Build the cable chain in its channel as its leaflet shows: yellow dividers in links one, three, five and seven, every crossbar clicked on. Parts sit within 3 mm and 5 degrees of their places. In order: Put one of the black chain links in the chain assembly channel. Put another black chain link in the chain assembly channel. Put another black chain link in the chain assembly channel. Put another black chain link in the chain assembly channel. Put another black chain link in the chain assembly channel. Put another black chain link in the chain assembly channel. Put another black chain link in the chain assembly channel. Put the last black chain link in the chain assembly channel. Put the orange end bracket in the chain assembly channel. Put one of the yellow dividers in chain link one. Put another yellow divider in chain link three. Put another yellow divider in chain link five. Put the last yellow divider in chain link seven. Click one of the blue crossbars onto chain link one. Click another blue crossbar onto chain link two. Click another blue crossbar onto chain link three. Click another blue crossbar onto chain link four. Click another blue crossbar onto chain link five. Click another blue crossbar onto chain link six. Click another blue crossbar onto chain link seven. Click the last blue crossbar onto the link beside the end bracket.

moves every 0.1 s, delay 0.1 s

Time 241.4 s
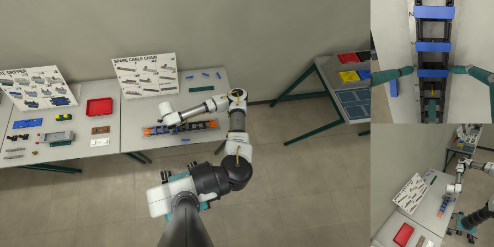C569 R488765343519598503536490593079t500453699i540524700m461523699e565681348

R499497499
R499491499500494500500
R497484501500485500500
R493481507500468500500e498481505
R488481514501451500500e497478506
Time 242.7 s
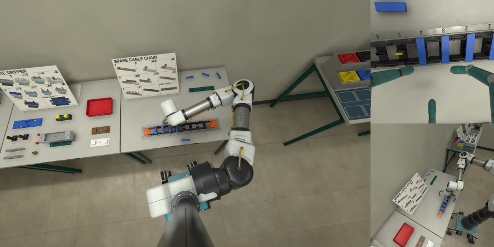C569 R479757351495598519404490525079t500454699i540524700m461523699e571665350

R520500468500423500500
R520500468500423500500
R521501468500423500500e539480484
R520501468500423500500e532478486
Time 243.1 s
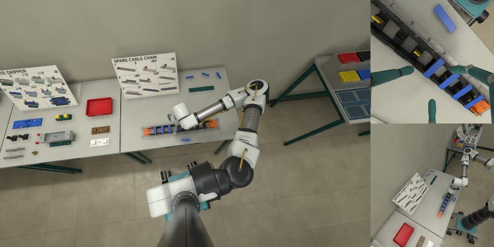C569 R484757341482598510417490446079t500454699i540524700m461523699e584660345

R519501469500423500500e521477490
R518502470500423500500e513475494
R518503470499423500500e505477498
R518503470499423500500e497479501
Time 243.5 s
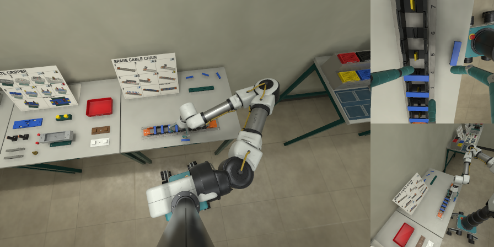C569 R490758331481598494484490402079t500454699i540524700m461522699e588653343

R517503469499423500500e490481505
R516504469500424500500e483483508
R515507471500429500500e484497508
R513509475500438500500e486507507
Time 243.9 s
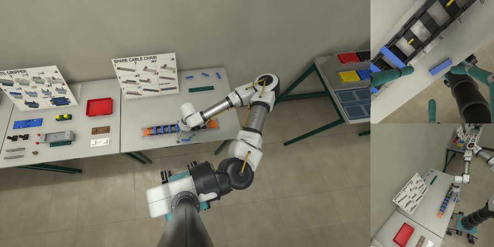C569 R497760321492598482561490421079t500454699i540524700m461523699e584648345

R509514482499454499500
R505518489500471500500
R502515495500485500500
R500509497
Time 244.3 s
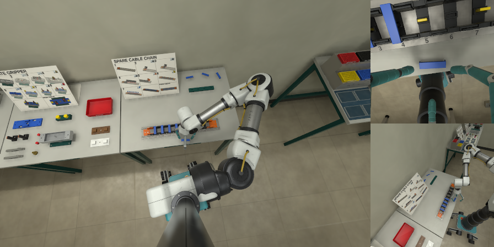C569 R500765317500598479587490452079t500454699i540524700m461523699e580652347

hold
hold
hold
R500504499
R500509499
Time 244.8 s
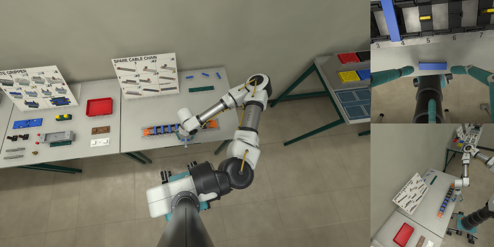C569 R500766317500598479588490454079t500454699i540524700m461523699e579653348

R500513499
R499513499
R499511499
R499507499t500503501i498498500m502499501e503511498
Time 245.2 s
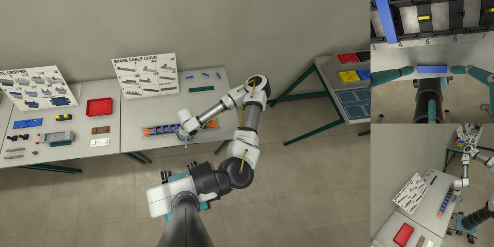C569 R500769317500598479588490454079t500454699i540524700m461523699e579656348

R499504499t500503500i496497499m504498500e505511497
Rt500508499i490494499m510494499
Rt500502500i498499500m502499500
Rt500507499i493496499m507496499
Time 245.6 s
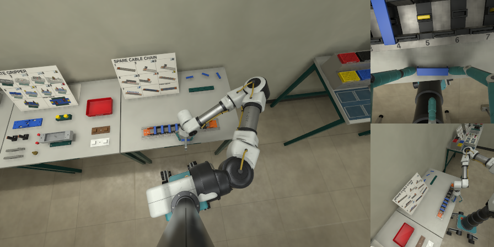C569 R500771317500598479588490454066t500459699i534520699m467519699e579659347

Rt500512499i488492498m512494498
Rt500515497i483489496m516491496
Rt500512498i485487497m510494498
Rt500516498i484482496m508495499
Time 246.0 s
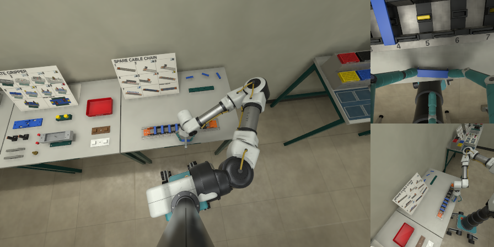C569 R500771317500598479588490454051t500463699i529523699m481511696e579659347

Rt500515498i485480496
Ri487480496
hold
R499496499
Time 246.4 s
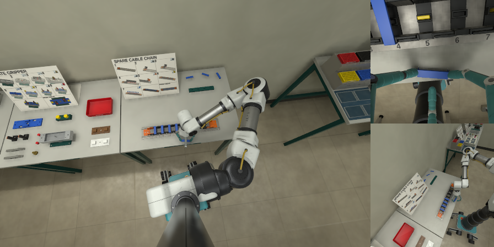C569 R500771317500598479588490454046t500463699i529523699m487508696e579659347

R499487499i487479496
R499476500500505500500
R497471505500523500500
R495470512500544500500
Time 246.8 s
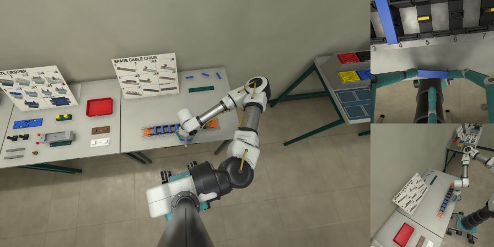C569 R500766317499598480585490448047t500463699i530522699m487508696e582656347

R492475520500562499500e533497484
R490480526500572500500e531501483
R487485529500576500500i486478495
R486488531500577500500
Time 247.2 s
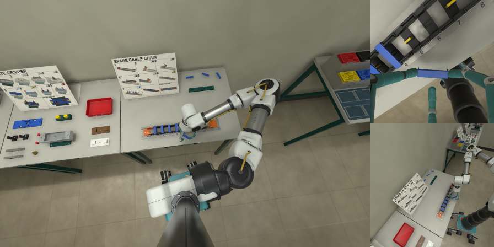C569 R496759325486598485531490405047t500463699i530522699m487508696e591655342

R485490531500578500500
R484491532500578500500
R484492532500578500500e497515501
R483493533500578501500e489515505
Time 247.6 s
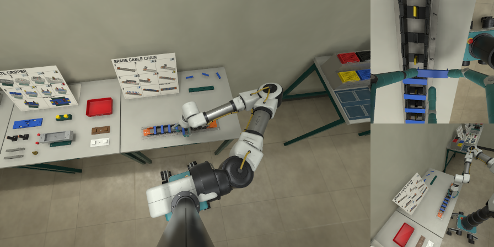C569 R491756336480598500450490414047t500463699i530522699m487508696e592660341

R483494533501578500500t500516497i487478495e480515510
R483495534501578500500e473515513
R483496535501578500500e468516514
R486496534501578500500e465514514
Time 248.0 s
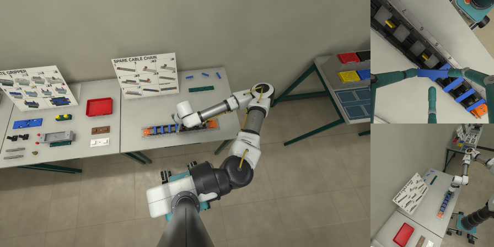C569 R486755348487598515403490480047t500463699i532521699m487508696e584665345

R494497528501578500500e471513511
R505499519501579500500e478513507
R515500503501579500500
R521502489501578500500
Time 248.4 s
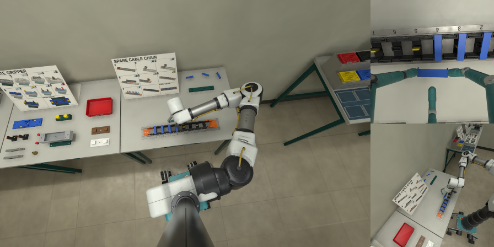C569 R488755356503598519420490560047t500463699i532521699m487508696e576669348

R524503479501578500500
R524504475501576500500e503518495
R522506475501572500500e507516494
R519508477500564500500e507512494
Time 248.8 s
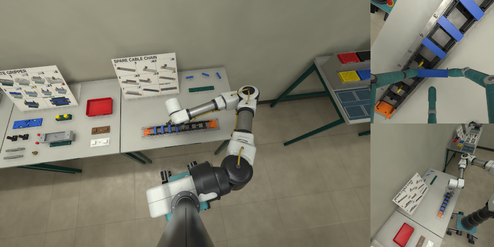C569 R496756349516598512490490599047t500463699i532521699m487508696e575675347

R513513483500548499500e507514494
R508515490500532499500e505512495
R503513494
R501508497
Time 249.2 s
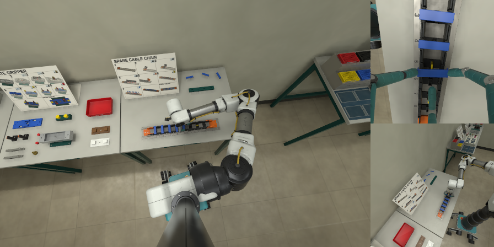C569 R500761345520598503533490594047t500463699i532521699m487508696e576679345

hold
hold
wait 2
R499501499500501500500
R500503498
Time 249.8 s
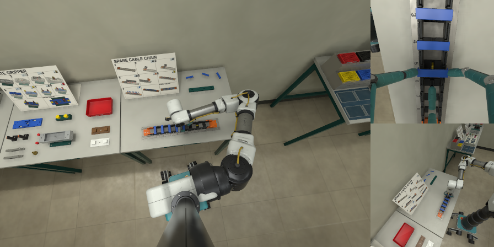C569 R500762344520598503535490593047t500463699i532521699m487508696e576680345

R500506498
R500508498
R500508499
R499508499
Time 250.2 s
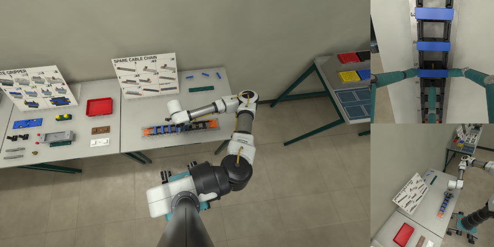C569 R500764344520598503535490593047t500463699i532521699m487508696e576681345

R499506499
R499505499
R499504499
hold
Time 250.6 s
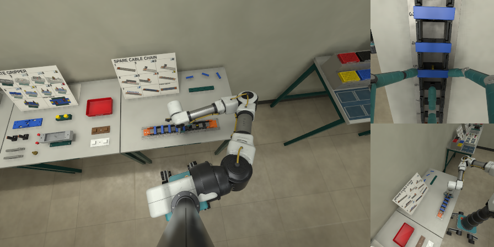C569 R500766344520598503535490593047t500463699i531521699m487508696e576682345

R500501499
R500498499
R500496499
R500495499
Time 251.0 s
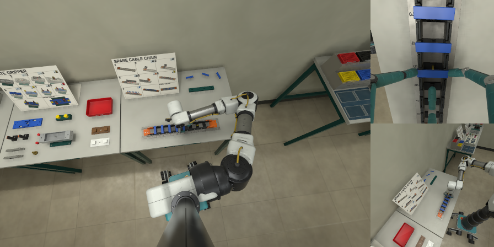C569 R500765344520598503535490593047t500463699i532521699m487508696e576682344

hold
R499496498
hold
hold
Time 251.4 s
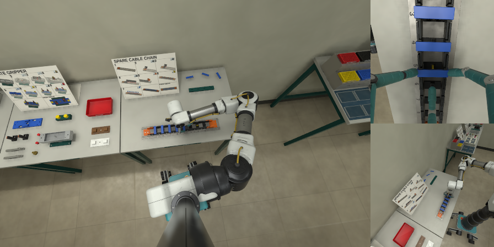C569 R500765344520598503535490593047t500463699i532521699m487508696e576681344

hold
R499500499
R500502499t500512498i487487497
Rt500504499i496495499
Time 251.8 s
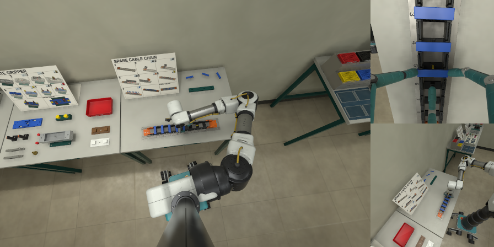C569 R500765344520598503535490593047t500463699i532521699m487508696e576681344

Rt500499500i501500500
Rt500499500i502500500m499501500
Rt500498500i502500500m498501500
Rt500498500i502500500m497502500
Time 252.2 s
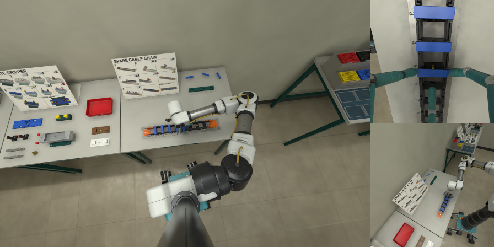C569 R501765344520598503535490593051t500461699i534523700m486508696e576682344

Rt500495500i505501500m492504501
Rt500490500i509503500m481511503
Rt500493500i507502500m479512503
Rt500498500i502500500m485509502
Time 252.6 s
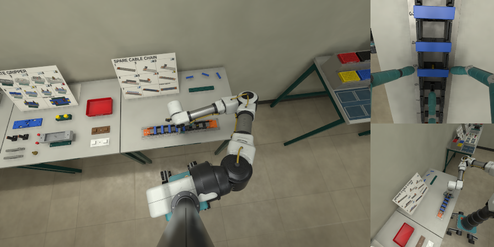C569 R501765344520598503535490593077t500452699i542525700m468519699e576682344

Rt500502500i498498500m493504501
hold
Ri499499500
Rm499501500
R499497499
R499488499
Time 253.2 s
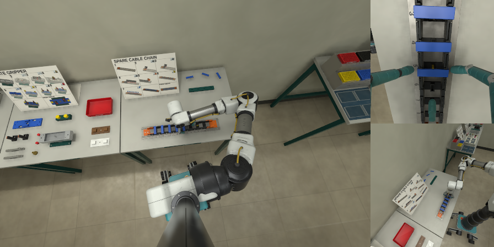C569 R501765344520598503535490593080t500454699i540523700m460523699e576682344

R499477499
R499469499
R500468498
R499476498
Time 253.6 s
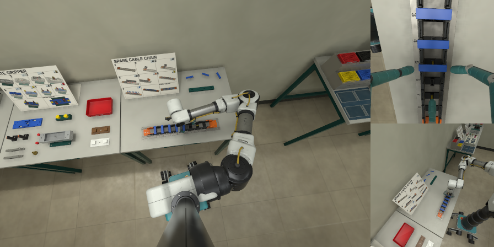C569 R500758344520598503535490593080t500454699i540523700m460523699e577678345

hold
hold
R499497499
hold
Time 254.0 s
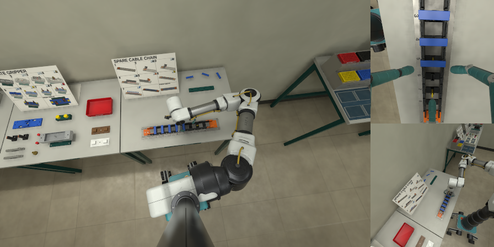C569 R500755344520598503535490593080t500454699i540523700m460523699e577677345

hold
hold
B502492500
B505478500
B509462500
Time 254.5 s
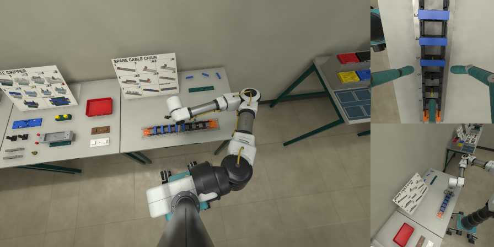C569 R503754345521598503535489593080t500454699i540523700m460523699e582677347

B512451500
B514443500
B514442499
B513447499
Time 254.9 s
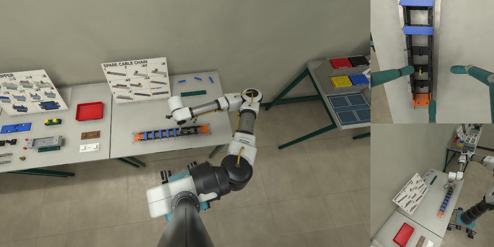C569 R503755345520598503536490593080t500454699i540523700m460523699e581677345

B510458500
B507472500
B504487500
hold
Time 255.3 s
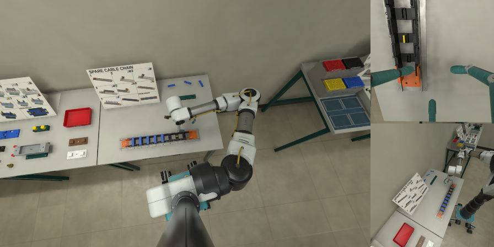C570 R497755343519598503536491593080t500454699i540523700m460523699e570677344

hold
hold
hold
hold
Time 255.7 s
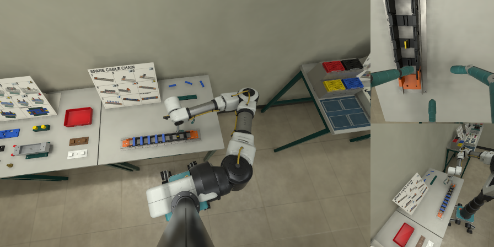C569 R500754344520598503535490593080t500454699i540523700m460523699e576677346

hold
hold
hold
hold
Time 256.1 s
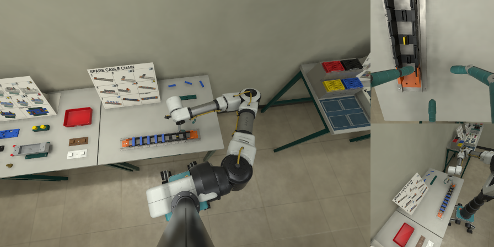C569 R501754344520598503536490593080t500454699i540523700m460523699e577677345

hold
hold
hold
hold
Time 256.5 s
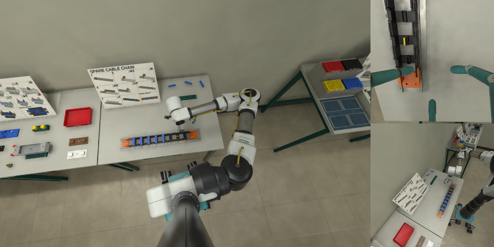C569 R500754344520598503535490593080t500454699i540523700m460523699e577677345

R503499509500499500500
R508499520500498500500
R515499538500497500500
R520499552500496500500
R524499564500495500500
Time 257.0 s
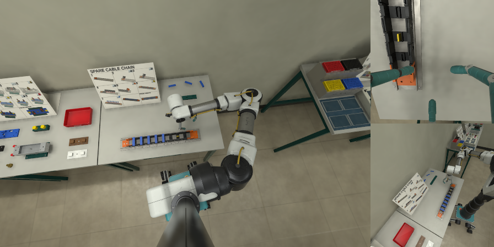C569 R503754351520598503533490594080t500454699i540523700m460523699e580675345

R527499571501495500500
R528498574501494500500e512488497
R529498575501494500500e508487499
R529497576501494500500
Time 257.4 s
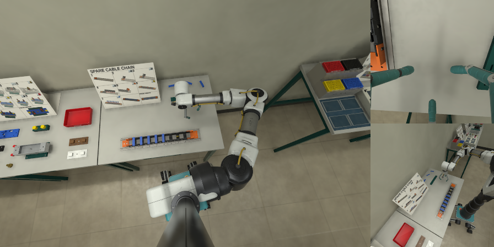C569 R511755374520598504528491596080t500454699i540523700m460523699e584672344

R530498575501494500500
R529498576501494500500
R529498575501494499500
R529498575502494499500
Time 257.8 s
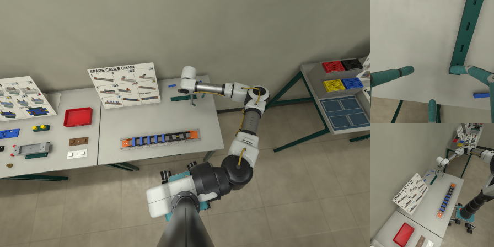C569 R520754398519598505522491597080t500454699i540523700m460523699e582670345

R529498575502494499500e476497510
R529500574502494500500e470497512
R528503572502494500500
R523512562501494500500
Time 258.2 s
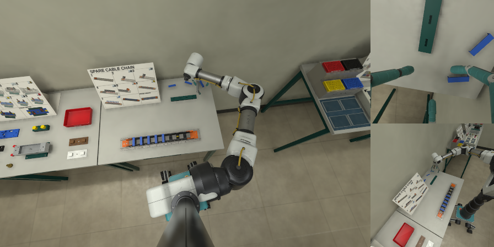C569 R529755422519598506516491598080t500454699i540523700m460523699e573669348

R519521549501495500500
R512527531
R506527515502498499500
R502519505
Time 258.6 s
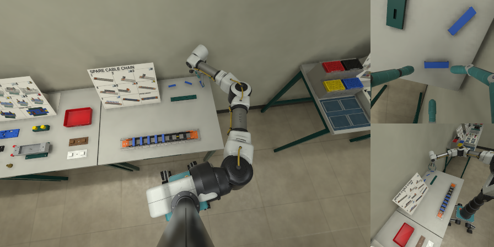C569 R536761437519598507511491599080t500454699i540523700m460523699e561673350

hold
hold
R499500498
hold
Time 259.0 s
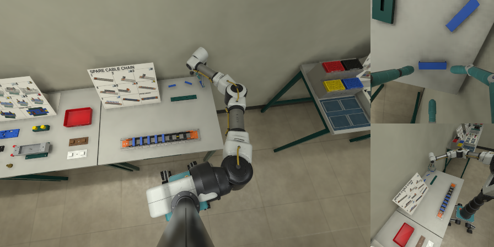C569 R536765439519598508510490599080t500454699i540523700m460523699e560674350

hold
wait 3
R500498497
hold
hold
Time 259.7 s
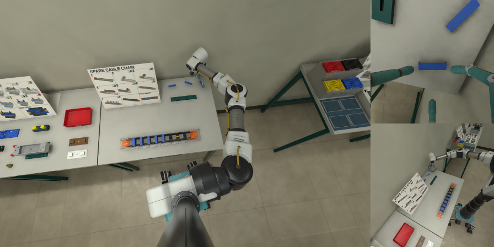C569 R536765438519598508510489599080t500454699i540523700m460523699e561674350

hold
hold
R499503499
R499508499
R499512499
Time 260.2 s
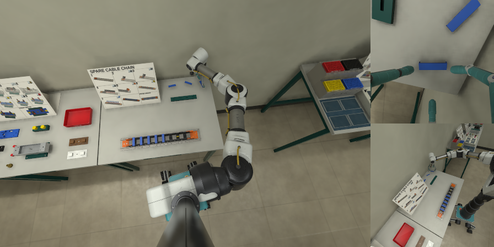C569 R536766438519598508510490599080t500454699i540523700m460523699e560675350

R499512499
R499510498
R499506498t500503500i498499500m502498500
R499503498i496498500m504498500
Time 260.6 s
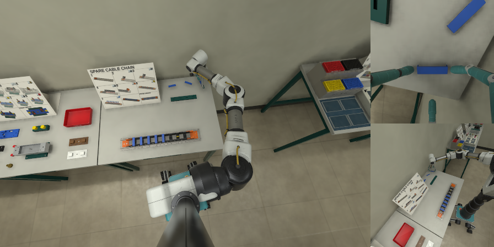C569 R536770438519598508510490599079t500454699i540523700m461523699e558677350

Rt500508500i490494499m510494499
R500499498t500501500i499499500m501499500
Rt500507499i493496499m507496499
Rt500511498i488492498m512493498
